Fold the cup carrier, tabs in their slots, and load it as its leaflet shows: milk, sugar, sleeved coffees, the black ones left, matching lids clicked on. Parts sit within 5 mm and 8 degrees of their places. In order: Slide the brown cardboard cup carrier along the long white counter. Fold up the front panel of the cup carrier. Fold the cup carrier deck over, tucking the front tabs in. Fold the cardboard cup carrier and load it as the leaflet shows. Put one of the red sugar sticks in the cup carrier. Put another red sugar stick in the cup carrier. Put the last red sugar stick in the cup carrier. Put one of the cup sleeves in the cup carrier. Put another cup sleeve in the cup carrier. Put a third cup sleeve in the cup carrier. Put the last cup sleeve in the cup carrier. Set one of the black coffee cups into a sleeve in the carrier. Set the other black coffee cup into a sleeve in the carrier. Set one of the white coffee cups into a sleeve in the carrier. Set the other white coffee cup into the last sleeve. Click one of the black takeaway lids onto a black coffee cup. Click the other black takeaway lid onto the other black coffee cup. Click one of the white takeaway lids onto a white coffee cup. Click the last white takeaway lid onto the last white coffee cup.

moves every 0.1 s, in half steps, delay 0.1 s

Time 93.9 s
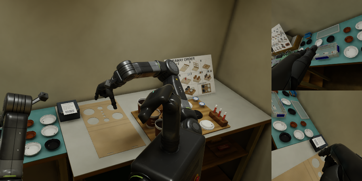C531 R476659483500600500417500555072t515488623i516605624m506543575r490540566l479539560e553633525 L403655411500600500583500445029t556396575i527359601m505346602r482355597l460377585e437652337

B502504513
hold
hold
hold
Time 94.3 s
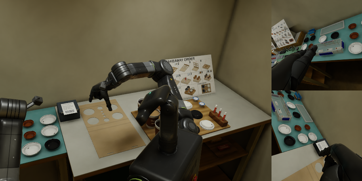C531 R473660480500600500415500552072t515488623i516605624m506543575r490540566l479539560e546633524 L402655406500600500585500447029t556396575i527359601m505346602r482355597l460377585e438652331

hold
hold
hold
hold
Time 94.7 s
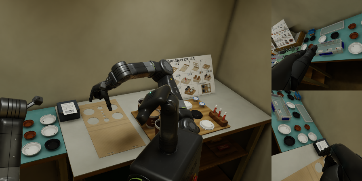C531 R472660480500600500415500553072t515488623i516605624m506543575r490540566l479539560e545633524 L402655406500600500585500447029t556396575i527359601m505346602r482355597l460377585e438652331

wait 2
R504500499497500499500
R506504498493502498500
R505508496488502496500
R508510493483502493500e506506506
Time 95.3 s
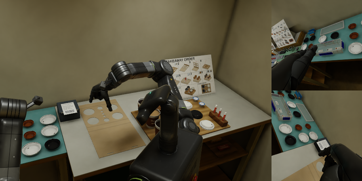C531 R473660480501600497415503553072t515488623i516605624m506543575r490540566l479539560e545633524 L402655406500600500585500447029t556396575i527359601m505346602r482355597l460377585e438652331

R509512490476504492500e509508507
R510512488471506491500e510510509
R512514485466508489500e509516512
R513512483459508487500e510516511
